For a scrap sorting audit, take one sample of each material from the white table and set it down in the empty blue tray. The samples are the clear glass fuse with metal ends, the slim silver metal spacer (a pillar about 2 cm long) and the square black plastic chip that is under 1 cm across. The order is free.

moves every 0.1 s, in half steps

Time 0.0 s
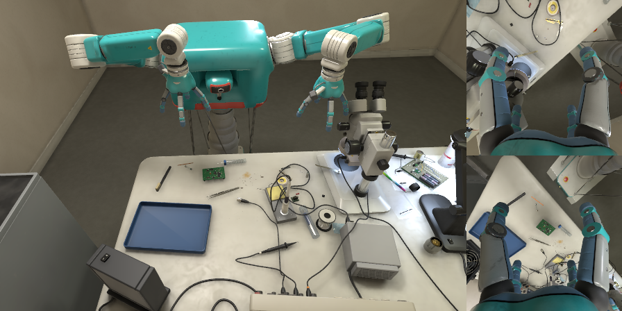C545 R457626434499600500600501502126t500427623i572500623m500572623r428500623e389584451 L565630428499600500400499498126t500573623i573500623m500427623r427500623e611588484

R500498502 L500498502
Le497490504
Le495480507
Le492472511
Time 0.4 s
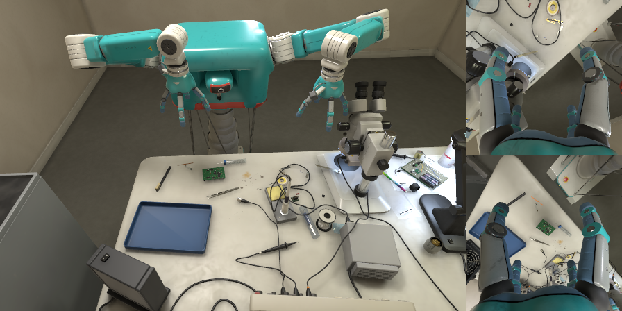C545 R457626434499600500600501502126t500427623i572500623m500572623r428500623e389584451 L565630428499600500400499498126t500573623i573500623m500427623r427500623e611586485

Le490468513
Le490470513
R500496502 Le488472510
Le488470510
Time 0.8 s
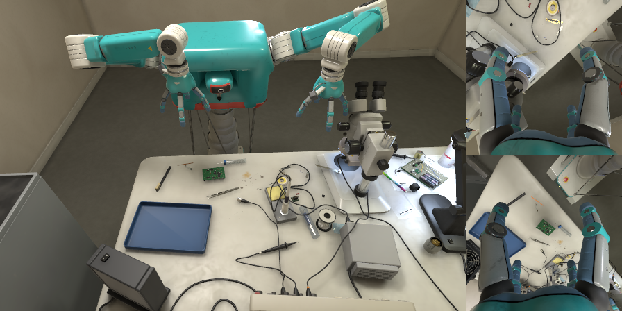C545 R457626434499600500600501502126t500427623i572500623m500572623r428500623e389585451 L565630428499600500400499498126t500573623i573500623m500427623r427500623e609579487

Le486468510
L497498504e484468510
Le482468511
Le480466511
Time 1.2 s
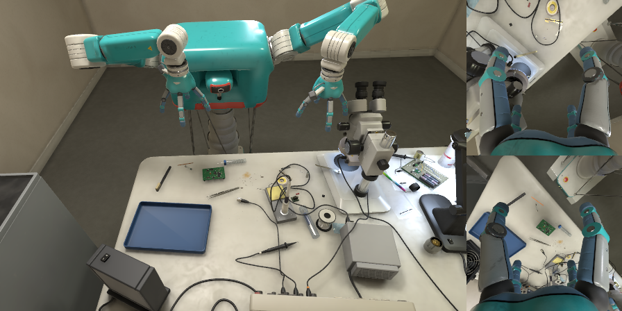C545 R457626434499600500600501502126t500427623i572500623m500572623r428500623e389584451 L565630428500600500400500498126t500573623i573500623m500427623r427500623e605572490

L500496502500500502500e478466511
Le474464508
L500498502e471464508
Le475470506
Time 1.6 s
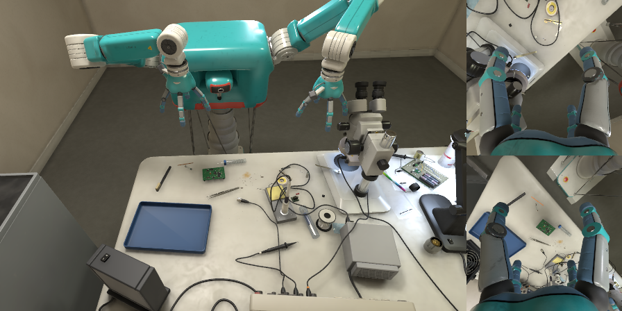C545 R457626434499600500600501502126t500427623i572500623m500572623r428500623e389584451 L565630428499600499400499498126t500573623i573500623m500427623r427500623e600564492

hold
hold
hold
L495510491500496498500t500492500i491500500m500509500r509500500e496506483
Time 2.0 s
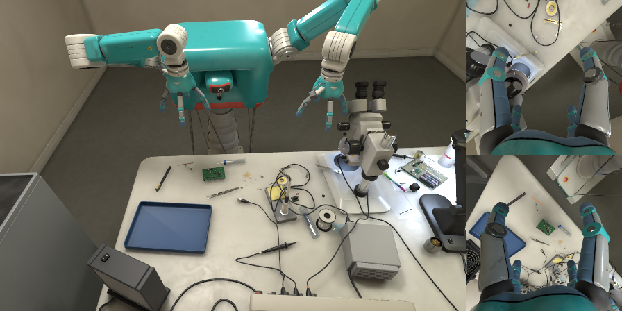C545 R457626434499600500600501502126t500427623i572500623m500572623r428500623e389584451 L565630428499600499400499498126t500573623i573500623m500427623r427500623e598563492

L490520482501492496500t500488500i488500500m500512500r512500500e494512471
L491520480501482494500t500489500i489500500m500511500r511500500e492514471
L492516485499472492500t500491499i490500499m500510499r510500499e492510474
L492512489497466491500t500493500i489500500m500511500r511500500e491508476
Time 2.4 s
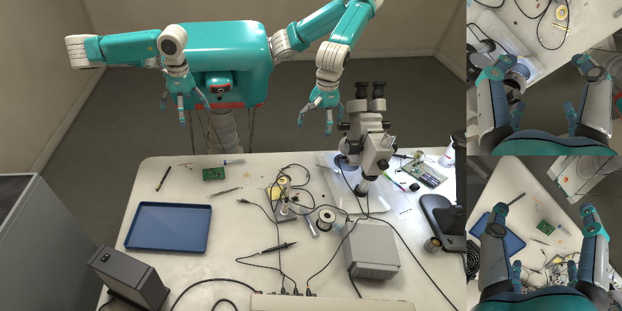C545 R457626434499600500600501502126t500427623i572500623m500572623r428500623e389585451 L563635424504600500402504482104t500559623i558500623m500442623r442500623e597565486

L493512491497466491500i489500500m500511500r511500500e491508476
L494512489498466490500t500495500i488500500m500512500r512500500e489508476
L494512489498466490500t500494500i488500500m500512500r512500500e487508476
L494512489497468491500t500493500i488500500m500512500r512500500e489510476
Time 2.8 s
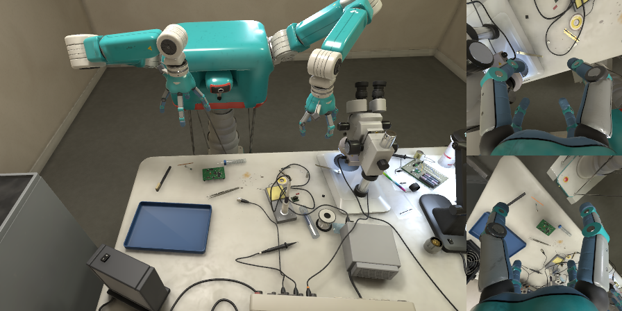C545 R457626434499600500600501502126t500427623i572500623m500572623r428500623e389584451 L562638421511599500410510457084t500552623i545500623m500455623r455500623e594567481

L494512489495468491500t500492500i488500500m500512500r512500500e491512476
L494512489496466489500t500491500i488500500m500512500r512500500e489512476
L492512489496466489500t500491500i488500500m500512500r512500500e489512476
L492512489493468491500t500489500i488500500m500512500r512500500
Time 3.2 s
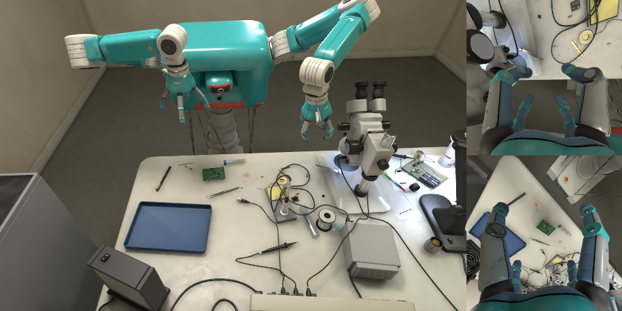C545 R457626434499600500600501502126t500427623i572500623m500572623r428500623e389584451 L560641418518598501425515436060t500542623i532500623m500468623r468500623e592569476

L494512489493468491500t500488500i488500500m500513500r513500500
L494512489492468489500t500488500i489500500m500511500r511500500e481504479
L494512489491468491500t500488500i494500500m500506500r506500500e485510478
L494512489491468491500t500487500i495500500m500505500r505500500e483508479
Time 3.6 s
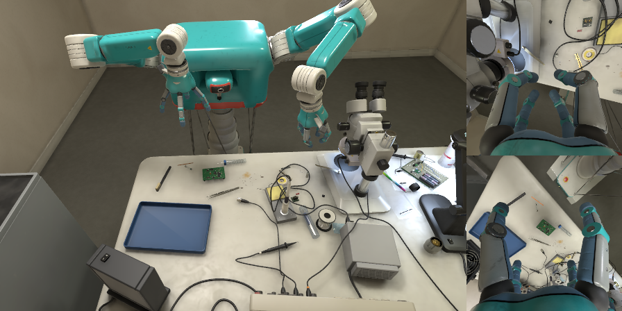C545 R457626434499600500600501502126t500427623i572500623m500572623r428500623e389584451 L559645415525597501444515419035t500528623i521500624m500479624r479500624e588570471

L494512489491468491500t500497499i494500498m500506498r506500498
L492514489493474491500t500489495i481500491m500519491r519500491
L492514489493480493500t500497499i498500499m500502499r502500499
L495508493496488497500t500490497i489500495m500511495r511500495
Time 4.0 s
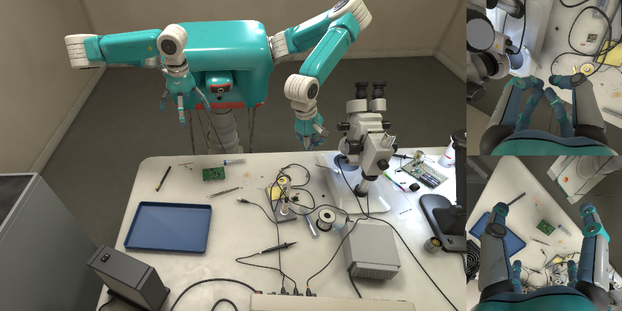C545 R457626434499600500600501502126t500427623i572500623m500572623r428500623e389584451 L557648412531595501461513409016t500519621i511500620m500489620r489500620e583571467

L498500498498496500500t500503502i509500504m500491504r491500504
Lt500500501i501500500m500499500r499500500
Lt500502503i509500504m500491504r491500504
hold
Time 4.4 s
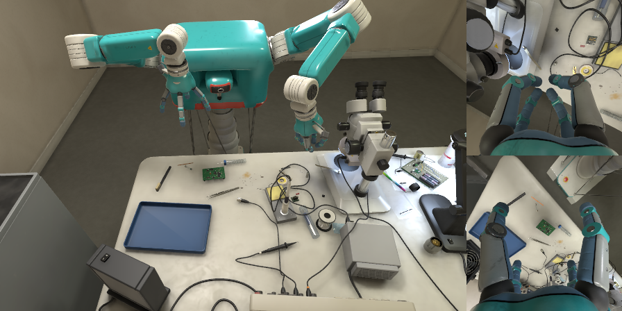C545 R457626434499600500600501502126t500427623i572500623m500572623r428500623e389584451 L557648412531595501461513409020t500519623i515500622m500485622r485500622e582571466

Lt500500501
L499496504
L499494504
hold
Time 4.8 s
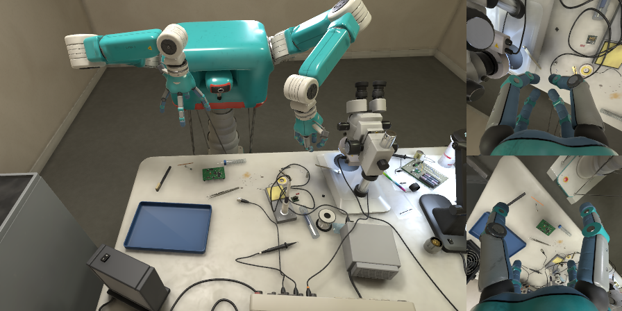C545 R457626434499600500600501502126t500427623i572500623m500572623r428500623e389584451 L557648412530595501461513409023t500519623i519500623m500482623r482500623e582571467

hold
hold
R500496502
R500490502e501510494 L502498502
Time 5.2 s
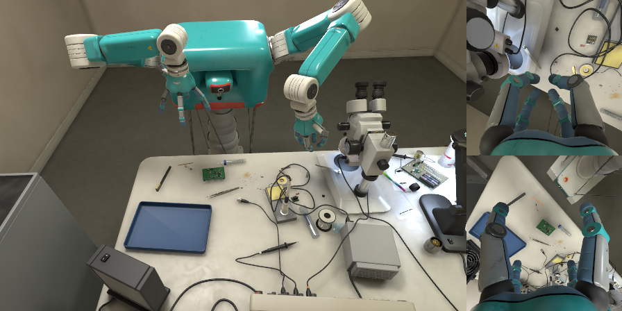C545 R457625434499600500600501502126t500427623i572500623m500572623r428500623e389584451 L557648412530595501461513409023t500519623i519500623m500482623r482500623e582571467

R500484502e503510490 Le496492497
R500480502e503504492 Le495486495
R500474502e503496494 Le493484493
R501468504e505490497 L500500502e493484491
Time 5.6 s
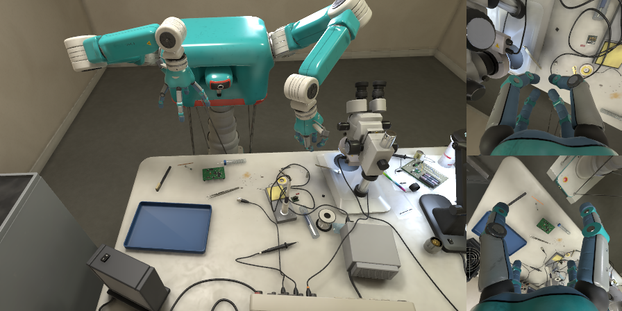C545 R457621434499600500600501502126t500427623i572500623m500572623r428500623e389585449 L558648412531595501461513409023t500519623i519500623m500482623r482500623e582568466

R500464502e505486497 Le496482489
R500462502e504480499 Le496480489
R500460502e504476499 Le494478489
R500458502e504476499 Le492478489
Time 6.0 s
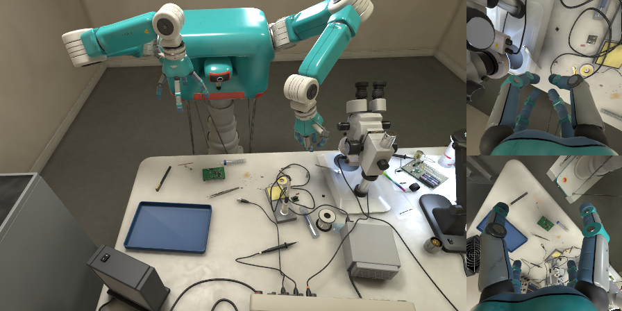C545 R457612434499600500600501502126t500427623i572500623m500572623r428500623e390581449 L558648412531595501461513409023t500519623i519500623m500482623r482500623e581564464

R500456502e504474499 L500498502e494478489
R500456502e504474499 Le494478489
R500458502e504472499 Le492478489
R500462502e504474501 Le494482489
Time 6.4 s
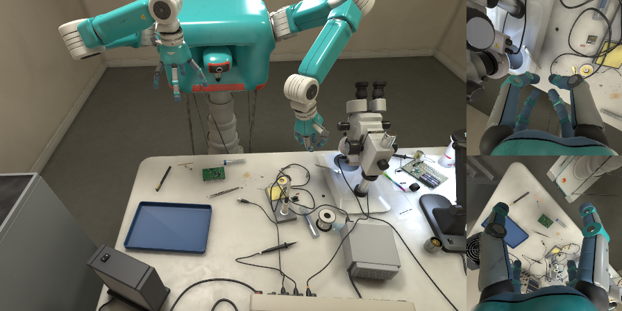C545 R457603434499600500600501502126t500427623i572500623m500572623r428500623e391575449 L557648412531595501461513409023t500519623i519500623m500482623r482500623e579559462

R500464502e504478499 L500496502e493484491
R500468502e504482499 Le495486493
R500472502e504486499 Le495488493
R500478502e504492499 Le497490495
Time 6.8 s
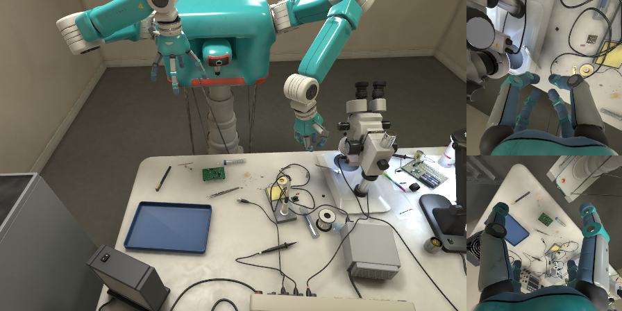C545 R457597434499600500600501502126t500427623i572500623m500572623r428500623e392570449 L557648412531595501461513409023t500519623i519500623m500482623r482500623e578555460

R500482502e505496497 L500496502e499494496
Re505502497 Le498496498
hold
hold
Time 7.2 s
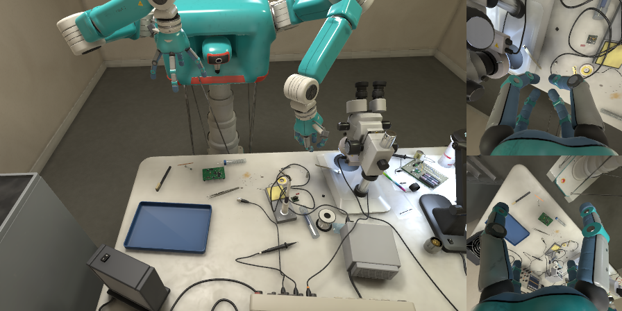C545 R457596434499600500600501502126t500427623i572500623m500572623r428500623e393570448 L557648412531595501461513409023t500519623i519500623m500482623r482500623e577554459

hold
L500510502e507516495
L500526502e510532489
L502542502e506536487
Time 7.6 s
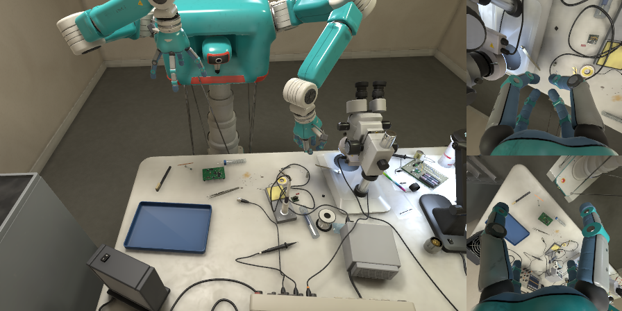C545 R457596434499600500600501502126t500427623i572500623m500572623r428500623e393570448 L557652412530595501461513409023t500519623i519500623m500482623r482500623e578558458

L500552502
R500496502 L497562504
L499566504
L499560504
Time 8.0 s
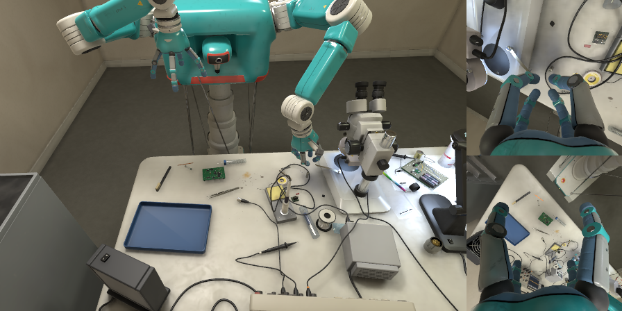C545 R457596433499600500600501502126t500427623i572500623m500572623r428500623e393570448 L557667413531595501461513409024t500519623i519500623m500482623r482500623e577566455

L499550504
L500538502
L500526502
L500512502
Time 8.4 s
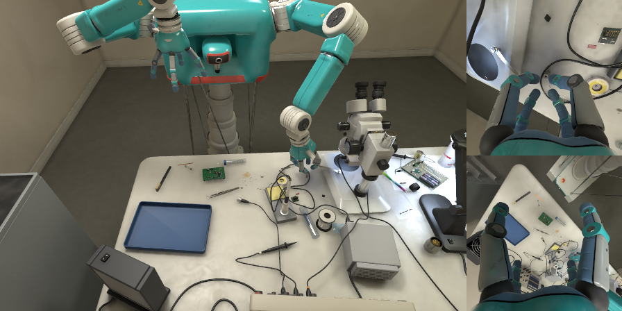C545 R457596434499600500600501502126t500427623i572500623m500572623r428500623e393570448 L557675413531595501461513409024t500519623i519500623m500482623r482500623e576573452

hold
hold
L504508501
L510520499
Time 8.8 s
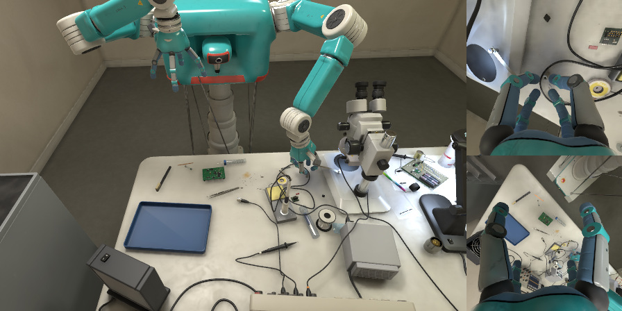C545 R457596434499600500600501502126t500427623i572500623m500572623r428500623e393570448 L558677413530595501461513409024t500519623i519500623m500482623r482500623e575574452

L510528501
L506530501
L502524500
L502516502
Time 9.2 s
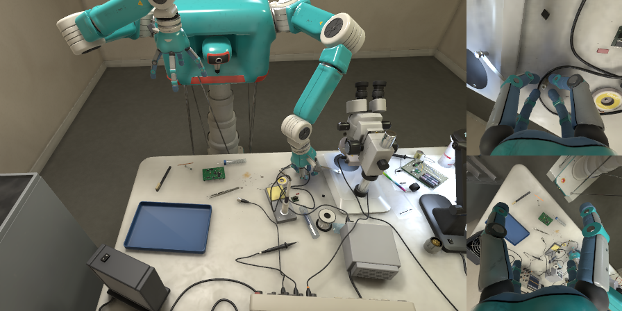C545 R457596434499600500600501502126t500427623i572500623m500572623r428500623e393570448 L559683413530595501461513409024t500519623i519500623m500482623r482500623e575579451

hold
L500500502
hold
hold
Lt500495500i496500500m500504500r504500500
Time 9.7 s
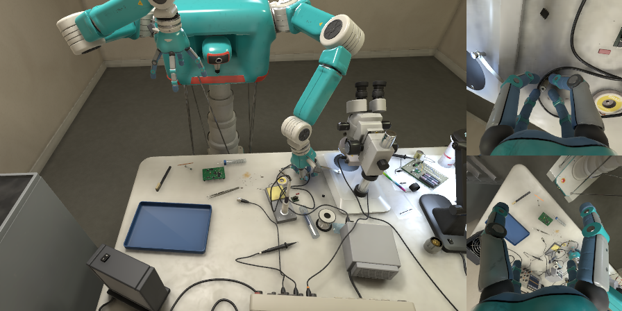C545 R457596434499600500600501502126t500427623i572500623m500572623r428500623e393570448 L559684413530595501461513409024t500519623i519500623m500482623r482500623e575580451

Li495500500m500505500r505500500
Lt500494500i495500500m500505500r505500500
Lt500494500i494500500m500506500r506500500
Lt500495500i494500500m500506500r506500500
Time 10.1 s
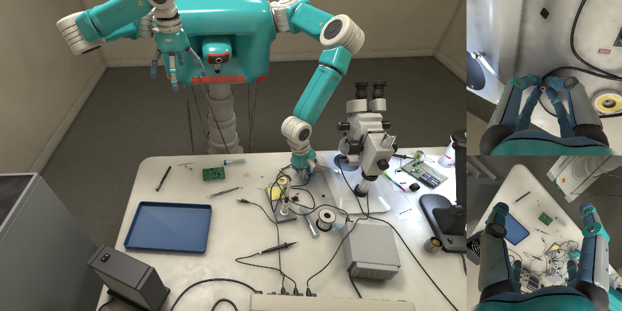C545 R457596434499600500600501502126t500427623i572500623m500572623r428500623e393570448 L559684413530595501461513409013t500513623i514500623m500486624r486500624e575580451

Lt500494500i494500500m500506500r506500500
Lt500494500i494500500m500506500r506500500
Lt500499499i498500499m500502499r503500499
Lt500496497i493500496m500508496r507500496
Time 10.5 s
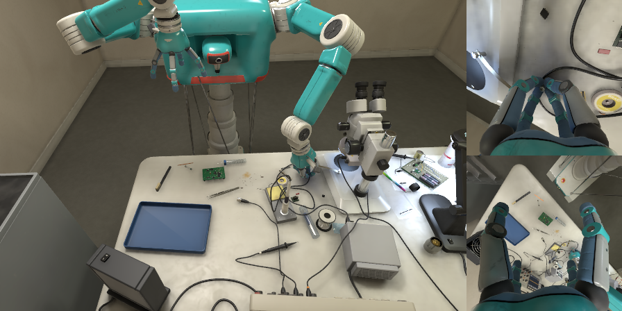C545 R457596434499600500600501502126t500427623i572500623m500572623r428500623e393570448 L559684413530595501461513409006t500509625i511500625m500489625r490500625e575579451

Lt500494495i489500493m500511493r510500494
Li490500494
L500498502t500494497i491500495r508500495
L500500502m500509495
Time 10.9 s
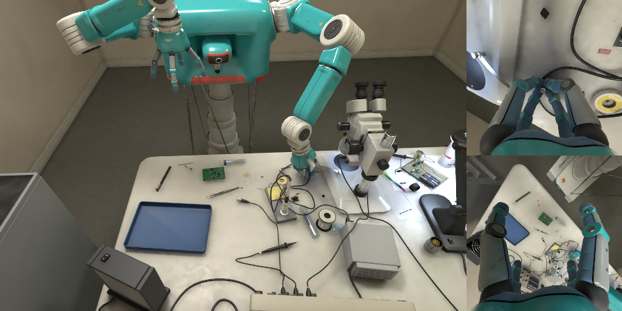C545 R457596434499600500600501502126t500427623i572500623m500572623r428500623e393570448 L559684413530595501461513409004t500508623i509500623m500491623r491500623e575580451

hold
hold
hold
L500496500
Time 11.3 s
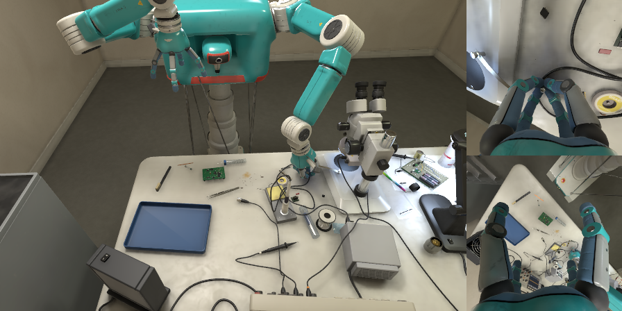C545 R457596434499600500600501502126t500427623i572500623m500572623r428500623e393570448 L559684413530595501461513409004t500508623i509500623m500491623r491500623e575580451

L500490502
L500482502
L500470502
L500462500
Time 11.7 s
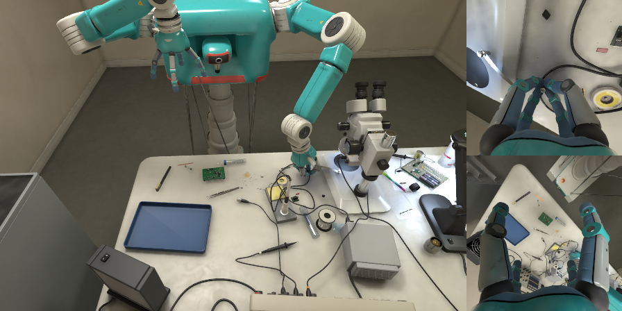C545 R457596434499600500600501502126t500427623i572500623m500572623r428500623e393570448 L559681413531595501461513409004t500508623i509500623m500491623r491500623e576577452

L500462500
L500468502
L500480502500500498500
L502492502
